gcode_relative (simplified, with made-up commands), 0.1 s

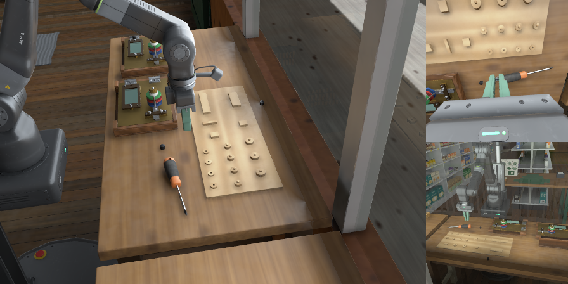R 538 -96 119, 0 0 -100, -1 -100 0, 8. Base. Camera 480 -1080 815, 10 79 -61, 99 -16 -4

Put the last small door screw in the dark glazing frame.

G91 G1 X-8.7 Y21.8 Z0.2 A0.0 B0.0 C0.0 S5.3
